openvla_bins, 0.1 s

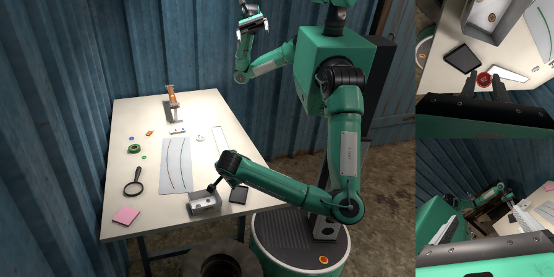R 194 -441 1209, -4 76 -65, -92 22 32, 110. L 82 161 1109, 6 38 92, -60 -73 34, 31. Camera 851, -2 -84 -55

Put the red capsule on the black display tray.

128 128 128 128 128 128 255 135 129 131 117 129 140 49
